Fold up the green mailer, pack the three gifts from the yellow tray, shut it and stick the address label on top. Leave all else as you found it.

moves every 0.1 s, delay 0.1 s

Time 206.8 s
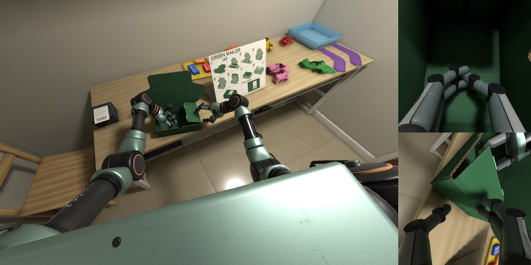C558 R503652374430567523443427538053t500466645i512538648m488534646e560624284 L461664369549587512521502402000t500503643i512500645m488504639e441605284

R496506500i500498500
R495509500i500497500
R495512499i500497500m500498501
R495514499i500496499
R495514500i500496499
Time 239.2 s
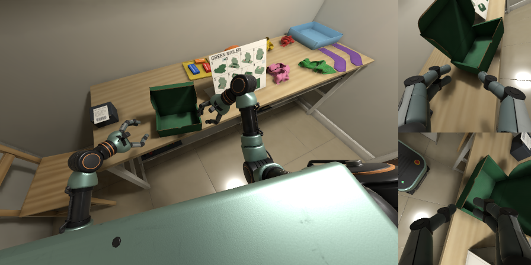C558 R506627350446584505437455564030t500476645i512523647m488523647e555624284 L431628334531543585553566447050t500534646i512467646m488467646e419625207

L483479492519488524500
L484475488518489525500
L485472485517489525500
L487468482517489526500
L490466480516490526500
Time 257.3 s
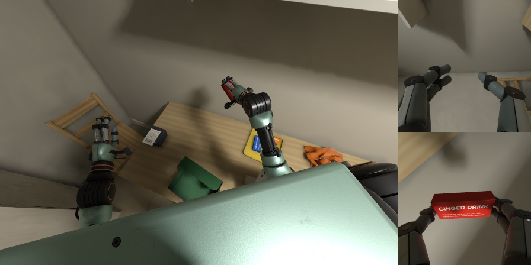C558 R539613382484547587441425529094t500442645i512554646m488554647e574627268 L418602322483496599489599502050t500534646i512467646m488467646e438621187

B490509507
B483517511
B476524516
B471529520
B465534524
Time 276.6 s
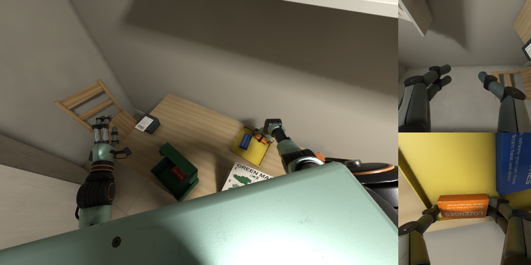C558 R610709368516597518425500566085t500447646i512547646m488550647e587615288 L418602322483496599489599502050t500534646i512467646m488467646e438621187

Rt500508500i500495500m500495500
Rt500515500i500490500m500490500
Rt500518499i500485500m500487500
hold
Rt500517499i500483499m500487499
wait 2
R499490499
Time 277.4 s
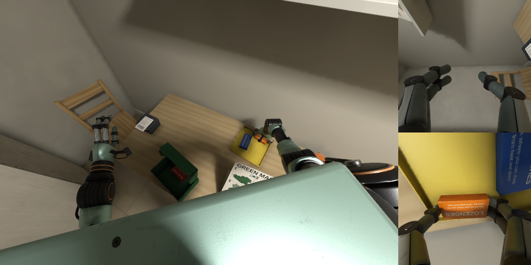C558 R610709368516597518425500566080t500450646i512547646m488547646e587615288 L418602322483496599489599502050t500534646i512467646m488467646e438621187

R498478498
R498464499
R498454499
R498450499
R496451500
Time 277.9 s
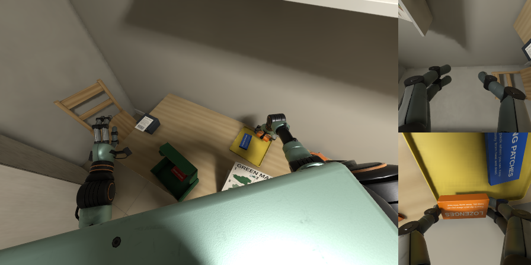C558 R609696367516597518425500566079t500450646i512547646m488547646e593615281 L418602322483496599489599502050t500534646i512467646m488467646e438621187

R486465507504498501500
R475475516508495502500
R465478521511494502500
R460475523512493502500
R457472521513493503500
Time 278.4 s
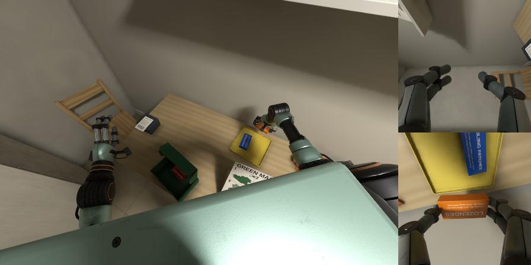C558 R597676375512594531421491560079t500450646i512546646m488547646e596614278 L417602322483496599489599502050t500534646i512467646m488467646e438621187

R459470519514493503500
R460468516514493504500
R460465515514494504500
R461463513514494504500
R462462511514494504500
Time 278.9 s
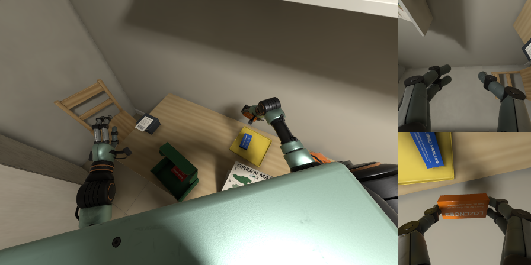C558 R575659385502584555415472545079t500450646i512546646m488547646e591618276 L418602322483496599489599502050t500534646i512467646m488467646e438621187

R462460508515495504500
R464458505515495504500
R466457503514495505500
R468456501514495505500
R469454499514496505500
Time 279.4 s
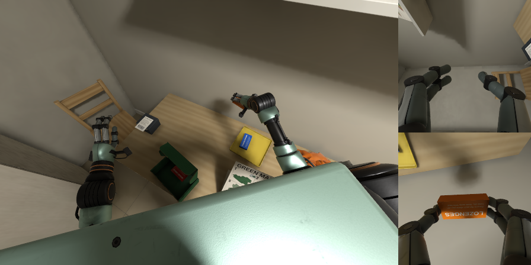C558 R557640390491568572415457530079t500450646i512546646m488547646e587621274 L418602322483496599489599502050t500534646i512467646m488467646e438621187

R472455496514496505500
R476458495513496504500
R481466495510497504500
R489480497506499503500
R496491498
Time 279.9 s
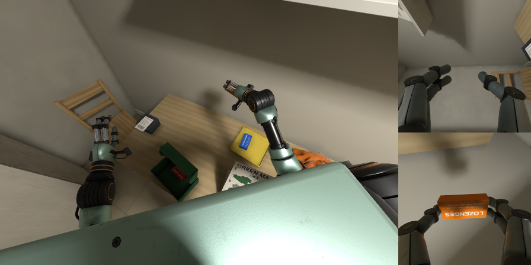C558 R543616389480548586417445512079t500450646i512546646m488547646e582623273 L418602322483496599489599502050t500534646i512467646m488467646e438621187

hold
hold
hold
B498504501
B496511503
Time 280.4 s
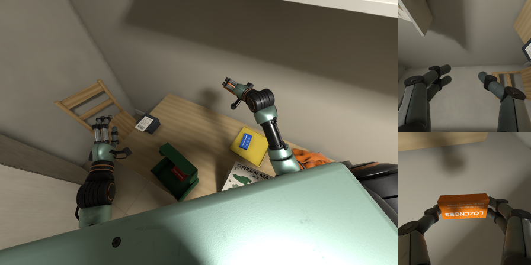C558 R542615388480547586418444511079t500450646i512546646m488547646e581623272 L418602322483496599489599502050t500534646i512467646m488467646e437621187

B493520506
B489528508
B486536510
R496497496 B484542512
B481548515
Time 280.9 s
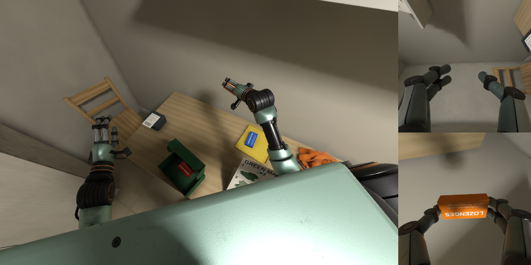C558 R542615388480547586418444511079t500450646i512546646m488546646e578623271 L417602321483496599489599502050t500534646i512467646m488467646e435621184

B479552516
B477557517
B475562518
B475564519
B474565519
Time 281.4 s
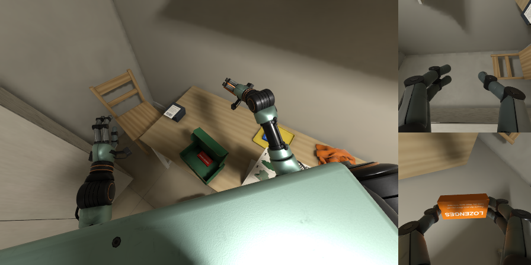C558 R542616388480547586418444511079t500450646i512546646m488546646e577623270 L417602322483496599489599502050t500534646i512467646m488467646e434621184

B474565519
B474565519
B475564519
B475563519
B477558518
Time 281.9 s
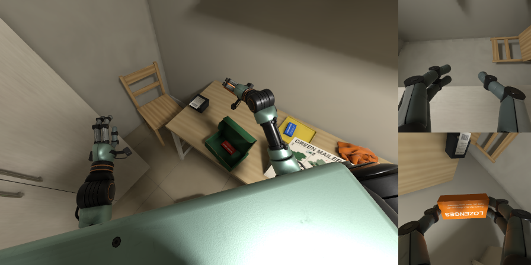C558 R542615388480547586418444511079t500450646i512546646m488546646e582623272 L418602322483496599489599502050t500534646i512467646m488467646e438621187

B478554517
B481548514
B483543512
B486537511
B489529509
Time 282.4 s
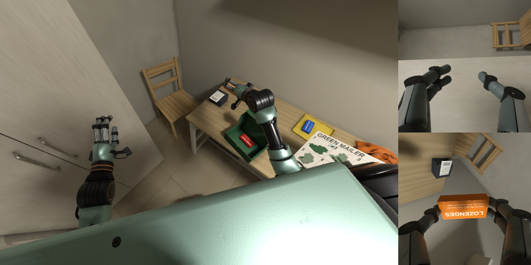C558 R542615389480547586418445511079t500450646i512546646m488547646e580623272 L418602322483496599490599502050t500534646i512467646m488467646e437621186

B492521506
B495513504
B498505502
hold
hold
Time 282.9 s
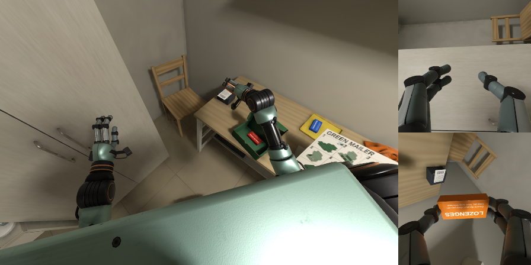C558 R543615389480547586418445511079t500450646i512546646m488547646e583623273 L418602322483496599489599502050t500534646i512467646m488467646e439621188

hold
hold
hold
hold
hold
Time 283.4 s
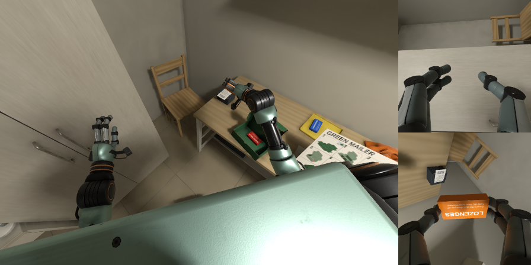C558 R542615388480547586418444511079t500450646i512546646m488546646e582623272 L418602322483496599489599502050t500534646i512467646m488467646e438621187

hold
R507514496495503500500
R513530493489506500500
R517543490484508499500
R520549488482509499500
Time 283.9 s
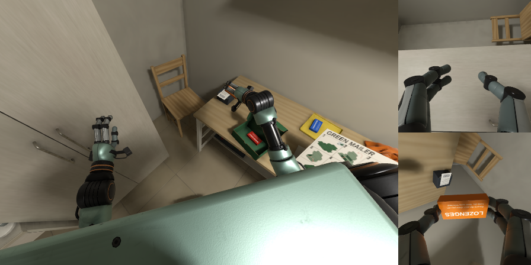C558 R546624387485556581419446522079t500450646i512546646m488546646e582624271 L418602322483496599489599502050t500534646i512467646m488467646e438621187

R522551485481510499500
R523551482481511498500
R522550479481512498500
R522549475480512498500
R522545472481512497500
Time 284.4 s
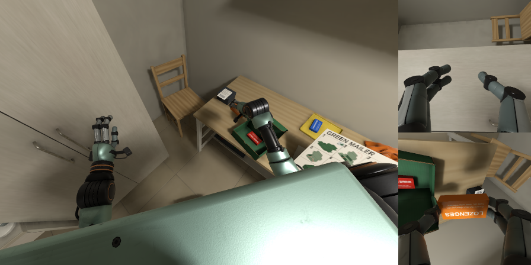C558 R558653377501581558425462555079t500450646i512546646m488546646e581624269 L418602322483496599489599502050t500534646i512467646m488467646e438621187

R522543469481512497500
R522541465481512496500
R522538464481512496500
R519532466483511496500
R517526471486510496500
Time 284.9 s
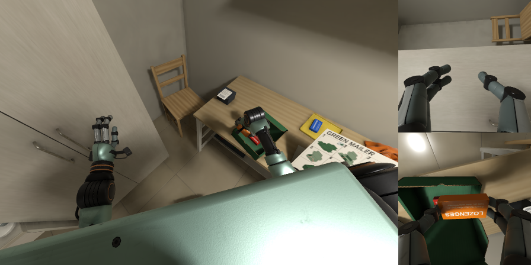C558 R571677359516596524439490579079t500450646i512546646m488546646e580625268 L418602322483496599489599502050t500534646i512467646m488467646e438621187

R518521488492506498500
R521517505
R523515514
R522517514
R516523510
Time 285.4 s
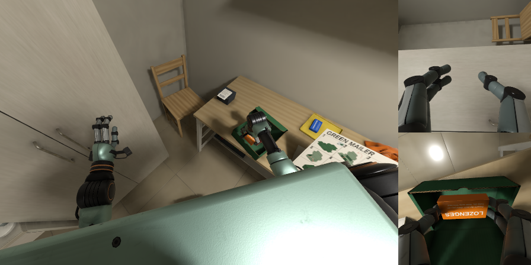C558 R581688358520597513445500583079t500450646i512546646m488547646e583623273 L418602322483496599489599502050t500534646i512467646m488467646e438621187

R509531505
R505534503
R504533502
R502523501
R501513500
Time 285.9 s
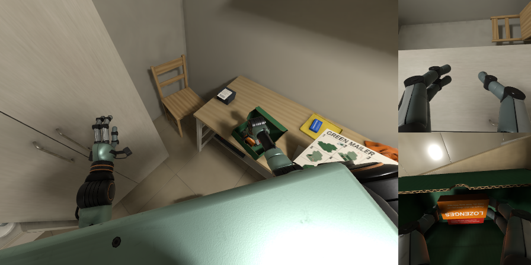C558 R586705361519597513445500583079t500450646i512546646m488547646e578623278 L418602322483496599489599502050t500534646i512467646m488467646e438621187

R500507499
R500506499
R500503499
R499501499t500513499i500488499m500491500
Rt500504500i500496500m500497500
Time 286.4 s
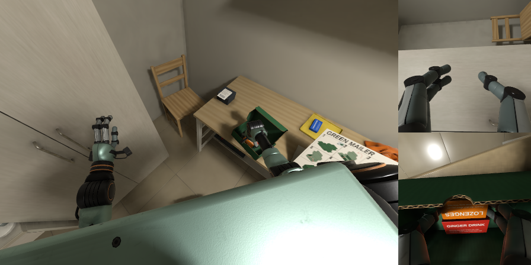C558 R586709361520597514444499583079t500450646i512546646m488547646e577623279 L418602322483496599489599502050t500534646i512467646m488467646e438621187

Rt500499500i500501500m500501500
Rt500498500i500502500m500502500
Rt500497500i500504500m500504500
Rt500496500i500504500m500504500
Rt500497500i500505500m500505500
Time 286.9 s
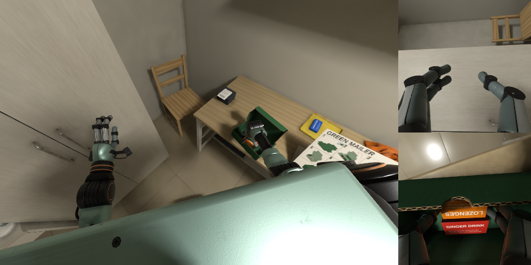C558 R586709361520597514444499583087t500446645i512550646m488550646e577623279 L418602322483496599489599502050t500534646i512467646m488467646e438621187

Rt500499500i500503500m500503500
Rt500501500
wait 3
R500487499
R500474499
R498469497
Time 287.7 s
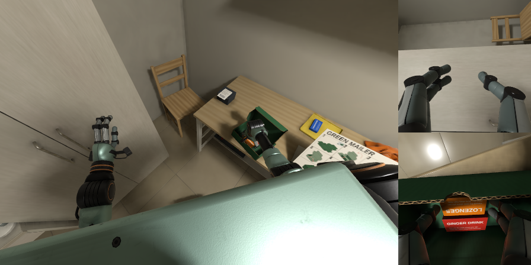C558 R586704361520597514444499583090t500445645i512553646m488553647e579623277 L418602322483496599489599502050t500534646i512467646m488467646e438621187

R496468496
R494468496
R493470495t500505500i500495500m500496500
R488475490t500506500i500494500m500495500
R481480486m500495500
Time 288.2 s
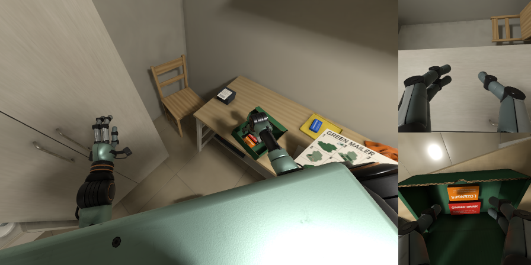C558 R582688358520597514444499583084t500449645i512549646m488550646e583623272 L418602322483496599489599502050t500534646i512467646m488467646e438621187

R476482484i500495500m500495500
R476481486500499500500m500496500
R480479502505495501500t500502500
R483476520510490502500t500503500
R481469531514485503500i500497500m500497500
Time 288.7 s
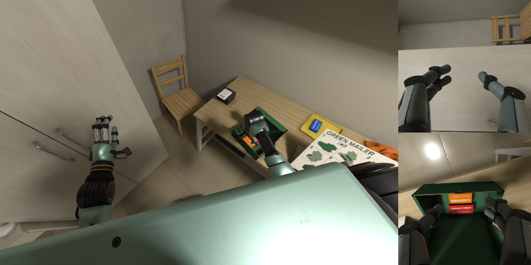C558 R572679356518596520440495580076t500452645i512545646m488545646e580625268 L418602322483496599489599502050t500534646i512467646m488467646e438621187

R479463534517483504500i500500501m500499500
R478458533519482503500t500502500i500498500m500497500
R477455530519483502500t500501500i500501500m500501500
R477453526519483501500
R477451524519484501500
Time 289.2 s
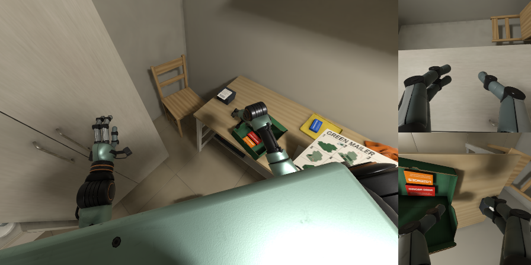C558 R559655376501583555418468548072t500454645i512544647m488544646e582624270 L418602322483496599489599502050t500534646i512467646m488467646e438621187

R476450520520484500500
R476448518520485499500
R478448513519486499500
R478447510520486499500
R481453505518488499500
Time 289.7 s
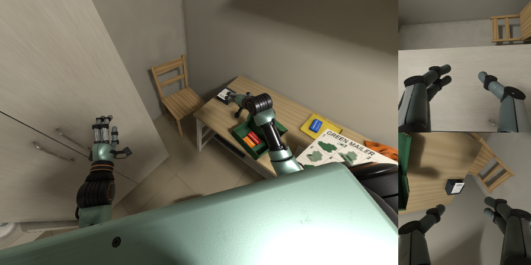C558 R546627386483559579409459511073t500454645i512544646m488545646e583623271 L418602322483496599489599502050t500534646i512467646m488467646e438621187

R485461502514491499500
R491476501509495499500
hold
R499499499
hold
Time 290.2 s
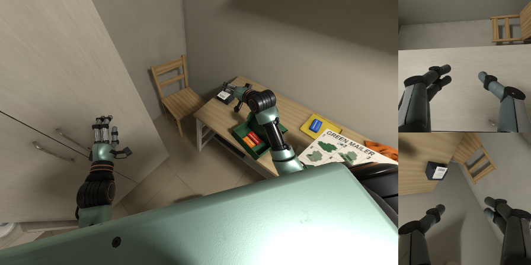C558 R541616387477548585408460498073t500454645i512544646m488545646e584623272 L418602322483496599489599502050t500534646i512467646m488467646e438621187

hold
hold
hold
R500499498
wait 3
B501498499
B504492497
B509484494
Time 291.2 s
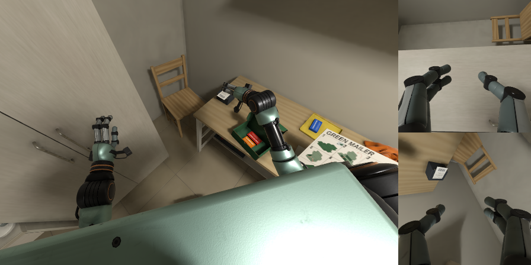C558 R541616387477548585408460498073t500454645i512544646m488545646e584623272 L418602322483496599489599502050t500534646i512467646m488467646e438621187

R503501501 B514476491
B519468488
B523460485
B526454483
B529449481
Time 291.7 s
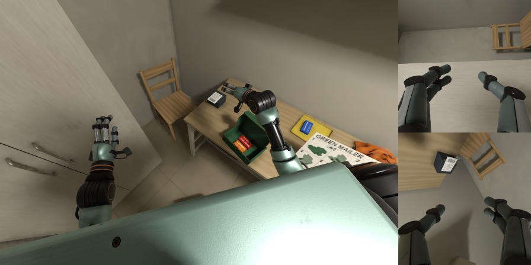C558 R542617387477548585408460498073t500454645i512544646m488545646e584623271 L418602322483496599489599502050t500534646i512467646m488467646e438621187

B532444479
B532442478
B533440477
B533440477
B533441477
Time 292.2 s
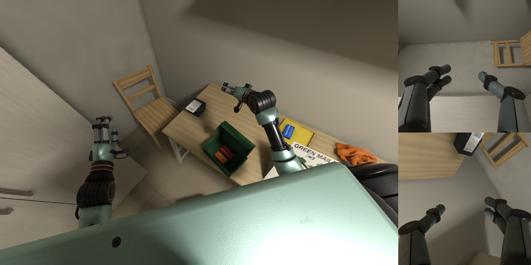C558 R541617386477548584409460498073t500454645i512544646m488545646e581623269 L418602322483496599489599502050t500534646i512467646m488467646e435621184

B532441478
B531445479
B528449480
B525456483
B522461486
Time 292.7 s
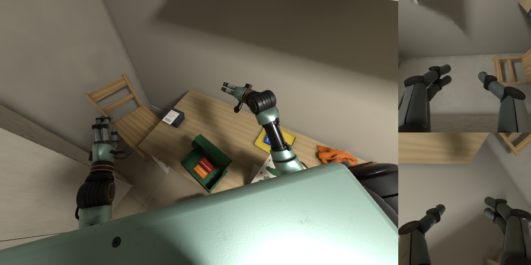C559 R541617386477548584409460498073t500454645i512544646m488545646e581623269 L417602321483497599489599502050t500534646i512467646m488467646e435621184

B518469488
B513477491
B508486494
B504494498
hold
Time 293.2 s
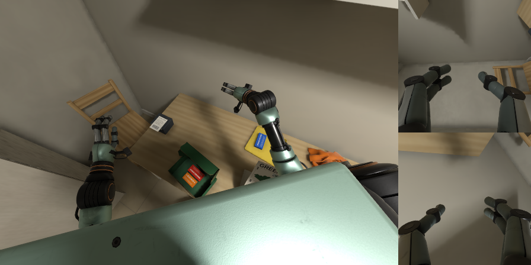C559 R541617386476548584409459498073t500454645i512544646m488545646e583623270 L417602321483496599489599502050t500534646i512467646m488467646e437621186

hold
hold
hold
hold
hold
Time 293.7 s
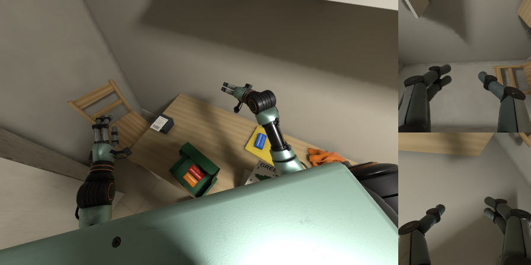C558 R541617387477548585409460498073t500454645i512544646m488545646e584623271 L418602322483496599489599502050t500534646i512467646m488467646e438621187

hold
hold
R507512498496501499500
R516527498492502497500
R523538499490503496500
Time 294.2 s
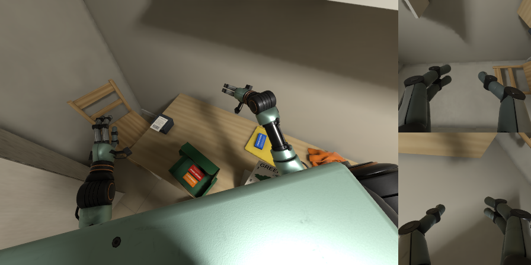C558 R545622386479553582408461501073t500454645i512544646m488545646e586622271 L418602322483496599489599502050t500534646i512467646m488467646e438621187

R527544499488504496500
R530546497487504496500
R531545494487504496500
R532542492487505496500
R534542490487505495500
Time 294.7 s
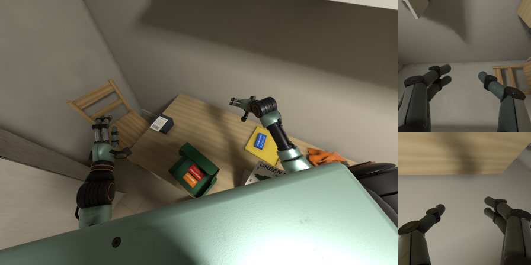C558 R561647384489572568406470516073t500454645i512544646m488545646e592619270 L418602322483496599489599502050t500534646i512467646m488467646e438621187

R536540489487505495500
R538539487487506496500
R537535485488506497500
R539534482488506496500
R540533480488507496500
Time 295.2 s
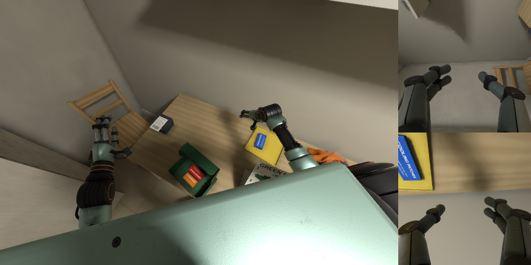C558 R581669377501587550407483532073t500454645i512544646m488545646e598616270 L418602322483496599489599502050t500534646i512467646m488467646e438621187

R540530479488507496500
R540527477488507496500
R540525476489507496500
R536521477490506497500
R530516481492505498500
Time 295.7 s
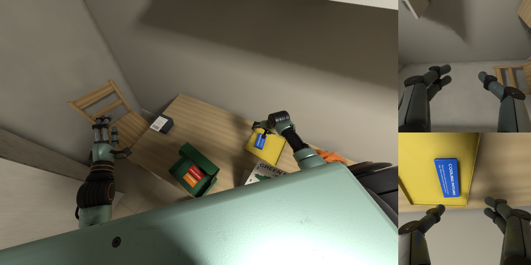C558 R603684365512595530411497545073t500454645i512544646m488545646e603613270 L418602322483496599489599502050t500534646i512467646m488467646e438621187

R518508488
R505501495499501499500
hold
hold
hold
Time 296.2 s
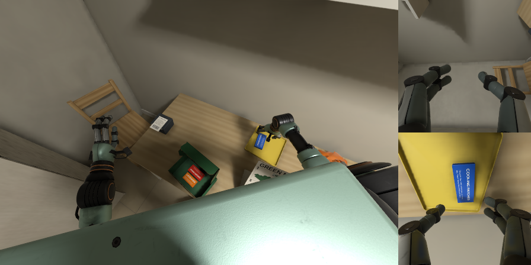C558 R608686362514596526412500548073t500454645i512544646m488545646e604612270 L418602322483496599489599502050t500534646i512467646m488467646e438621187

hold
R500499499
hold
R500505499
R499517500
R499526500
R499527501500501500500
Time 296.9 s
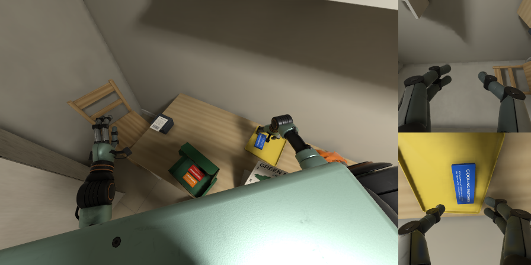C558 R608692363514596526412500548073t500454645i512544646m488545646e600614271 L417602322483496599489599502050t500534646i512467646m488467646e438621187

R500527500
R500524500
R499522499
R499521498
R500516498
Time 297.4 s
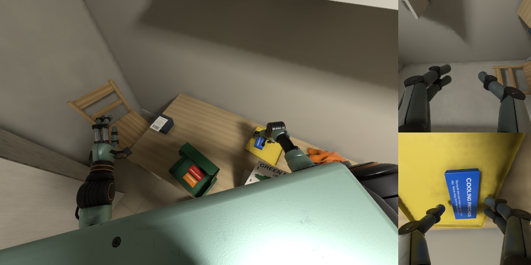C558 R608706363514596525413500549073t500454645i512544646m488545646e592618276 L418602322483496599489599502050t500534646i512467646m488467646e438621187

R499507498
hold
R500501498
Rt500505500i500495500m500495500
hold
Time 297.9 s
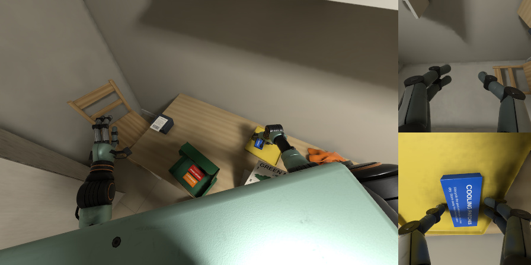C558 R608709363514596526413499548071t500455645i512543646m488544646e591618277 L418602322483496599489599502050t500534646i512467646m488467646e438621187

Rt500505500m500495500
Rt500505500i500494501m500495500
Rt500505500m500495500
Rt500505500i500499501m500495500
Rt500505500m500495500
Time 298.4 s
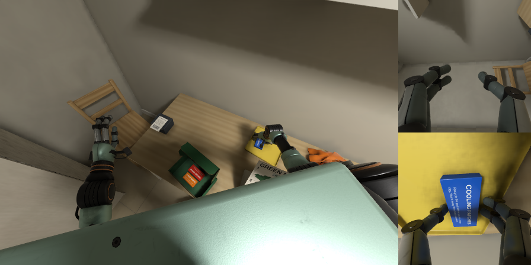C558 R607709363513596526413499548060t500462645i512542647m488537646e591618277 L418602322483496599489599502050t500534646i512467646m488467646e438621187

R501501498499500499500t500505500m500495500
R501501498t500501500m500499500
Rt500505499i500495500m500496500
Rt500511497i500490499m500491498
Rt500516496i500486498m500487497
Rt500514497i500488499
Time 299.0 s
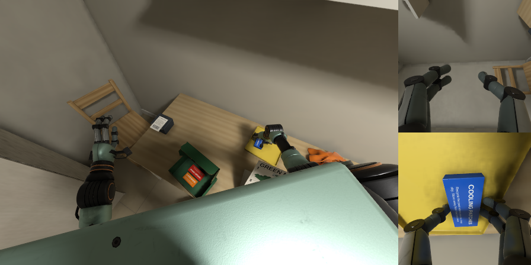C558 R607709363514596526412499548052t500468645i512538646m488535647e591618277 L418602322483496599489599502050t500534646i512467646m488467646e438621187

Rt500515497m500483497
Rm500483497
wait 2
R501491498
R501480498
R501464500
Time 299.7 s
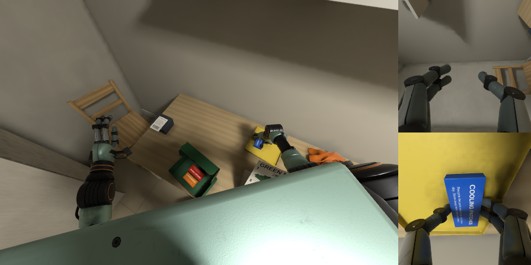C558 R608707363514596525413500548049t500468645i512536646m488535646e593617275 L418602322483496599489599502050t500534646i512467646m488467646e438621187

R500454499
R500450499
R497450500
R486463506503499502500
R473477513507498503500
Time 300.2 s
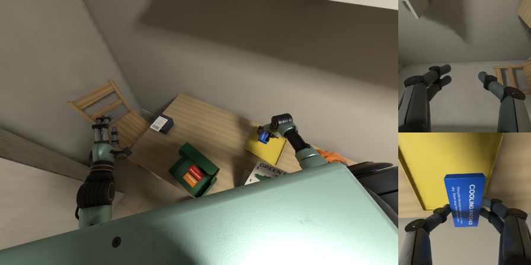C558 R607683363514595526412500548049t500468645i512535646m488534646e604611270 L417602322483496599489599502050t500534646i512467646m488467646e438621187

R462480518509497504500
R456477520511497505500
R455472520512497505500
R455470518512497505500
R458468515512497506500
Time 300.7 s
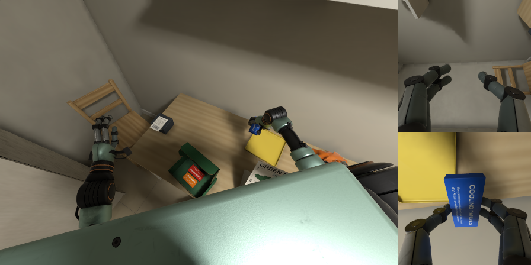C558 R586671374505590544411484542049t500468645i512535646m488534646e598616270 L418602322483496599489599502050t500534646i512467646m488467646e438621187

R459467513512498506500
R459463513513498506500
R460461512513498507500
R462459509513498507500
R464458507513499507500
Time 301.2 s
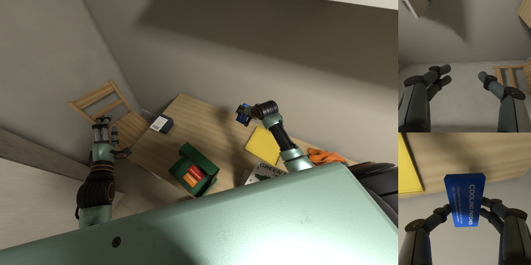C558 R563652382493577563412465533049t500468645i512535646m488534646e591620270 L418602322483496599489599502050t500534646i512467646m488467646e438621187

R466456505513499507500
R468454503513499508500
R470452501513499508500
R473454499512500508500
R477457498511500507500
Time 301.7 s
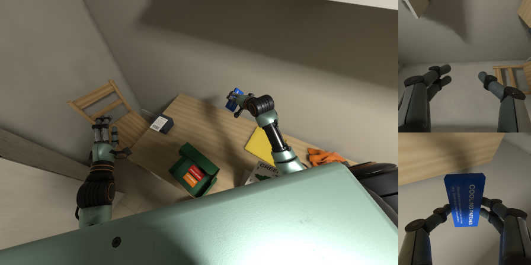C558 R546628385483559579418447521049t500468645i512535646m488534646e583623270 L418602322483496599489599502050t500534646i512467646m488467646e438621187

R482463497509500506500
R490478497506500504500
R497493498
hold
hold
